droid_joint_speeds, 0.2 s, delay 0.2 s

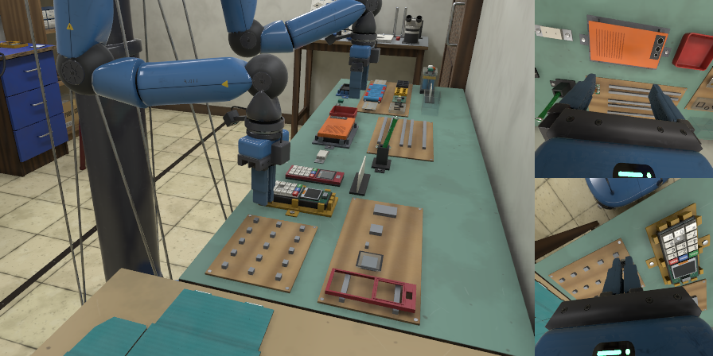R joints -12 -15 111 0 -97 25, 339 -164 51, 0 0 -100, 23 97 0, 9. L joints 27 4 109 0 -112 -27, 407 383 137, 0 0 -100, 0 100 0, 94. Torso joints 775. Base. Camera 608 -871 440, -31 85 -42, 93 35 2

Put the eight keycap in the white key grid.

[-0.41, 0.10, -0.09, 0.03, 0.03, 2.25, 0.93, 0.00, 0.00, 0.00, 0.00, 0.00, 0.00, 0.00, 0.000, 0.000, 0.000, 0.00]
